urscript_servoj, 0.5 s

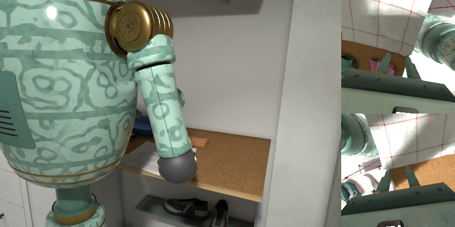R joints -1 18 -27 127 140 136 68, 303 -171 69, 15 2 -99, 98 8 15, 40. L joints 43 24 -84 120 76 -122 45, 283 58 69, 15 1 -99, -99 -8 -15, 40. Torso joints 459. Base. Camera -430 -580 440, 84 48 -25, 50 -86 1
servoj([-0.0137, 0.3181, -0.4626, 2.2201, 2.4512, 2.3801, 1.1828]) # right
rq_move(163) # right
servoj([0.7514, 0.4263, -1.4645, 2.0945, 1.3340, -2.1224, 0.7860]) # left
rq_move(162) # left
set_torso([0.459])
set_base([0.000, 0.000, 0.0000])

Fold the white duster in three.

servoj([0.3593, 0.2569, -0.5011, 1.8727, 2.5201, 2.5309, 1.0734]) # right
servoj([0.8740, 0.3843, -1.2938, 1.8026, 1.5221, -2.0402, 0.4722]) # left
